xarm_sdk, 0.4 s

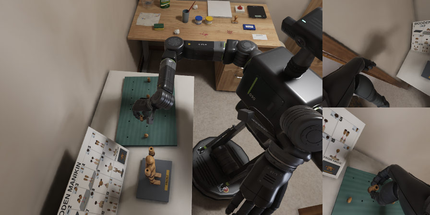R 545 -230 212, 3 -4 -100, 70 -71 5, 9, tips 15 32 124, 24 57 126, 6 55 126, -10 42 56, -22 42 51. L 434 264 527, 0 0 -100, -87 -50 0, 96, tips 15 12 123, 21 -106 124, 4 -106 125, -13 -107 122, -28 -104 102. Base. Camera 649 271 1050, -22 -51 -83, -91 41 -1
right.set_servo_cartesian([545.2, -230.0, 212.3, 176.9, 0.5, 44.5])
right.set_gripper_position(79)
right.move_thumb(14.8, 31.9, 123.9)
right.move_index(23.5, 56.5, 125.8)
right.move_middle(5.8, 55.1, 125.6)
right.move_ring(-9.8, 42.1, 56.0)
right.move_little(-21.9, 41.6, 50.9)
left.set_servo_cartesian([434.3, 264.0, 526.8, 179.9, 0.1, -59.9])
left.set_gripper_position(850)
left.move_thumb(15.0, 12.0, 123.1)
left.move_index(21.1, -105.6, 124.2)
left.move_middle(4.0, -106.2, 125.3)
left.move_ring(-12.5, -106.9, 121.5)
left.move_little(-28.1, -104.4, 102.2)
base.move(0.0, 0.0, 0.0)

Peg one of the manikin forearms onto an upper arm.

right.set_servo_cartesian([582.2, -146.7, 265.1, 176.7, -0.2, 59.3])
right.set_gripper_position(0)
right.move_thumb(16.2, 48.8, 119.0)
right.move_index(21.6, 46.9, 122.3)
right.move_middle(5.9, 46.6, 122.1)
right.move_ring(-9.8, 42.1, 56.1)
right.move_little(-21.6, 41.6, 50.8)
left.set_servo_cartesian([434.4, 264.2, 526.6, 179.9, 0.1, -60.0])
base.move(0.0, 0.1, 0.0)
